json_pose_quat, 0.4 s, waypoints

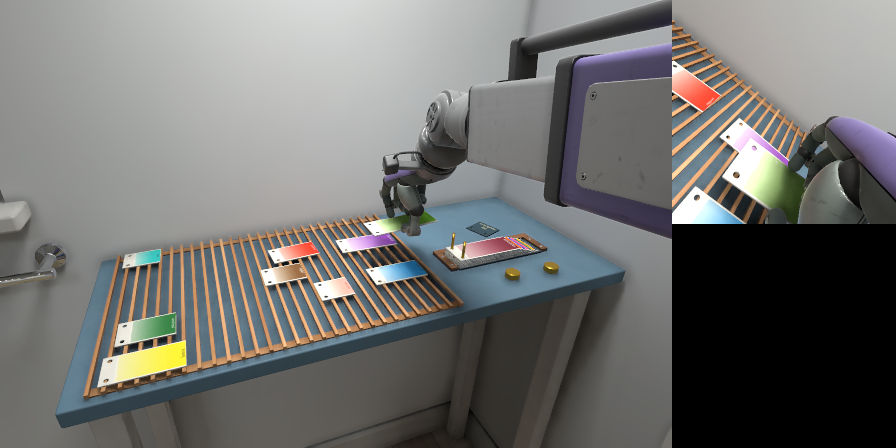R 746 -92 75, 0 1 -100, 100 0 0, 19, tips 17 21 105, 17 75 105, 6 35 83, -8 30 74, -18 32 66. Base. Camera 192 208 396, 84 -29 -45, -33 -94 -1
{"arm": {"position": [0.746, -0.092, 0.075], "rotation": [0.001, -0.707, -0.707, -0.003], "gripper": 0.019, "thumb": [0.017, 0.021, 0.105], "index": [0.017, 0.075, 0.105], "middle": [0.006, 0.035, 0.083], "ring": [-0.008, 0.030, 0.074], "little": [-0.018, 0.032, 0.066]}, "base": [0.000, 0.000, 0.000]}

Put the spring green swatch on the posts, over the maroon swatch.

{"arm": {"position": [0.711, -0.251, 0.069], "rotation": [0.000, -0.707, -0.707, 0.000], "gripper": 0.016, "thumb": [0.017, 0.023, 0.105], "index": [0.017, 0.073, 0.105], "ring": [-0.008, 0.030, 0.073], "little": [-0.017, 0.032, 0.067]}}
